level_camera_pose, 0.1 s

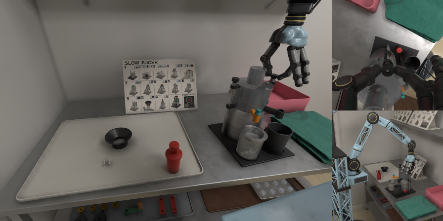R 450 207 663, 0 100 0, 51 0 -86, 25, tips 0 -25 176, 30 98 175, 0 23 178, -30 104 173. Camera 500, 1 51 86, 100 -1 0
R612552416500600500551500414025t500500500i500500500m500500500r500500500

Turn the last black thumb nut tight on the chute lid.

R612552416500600500581500441035t500494500i500510494m500505499r500506496
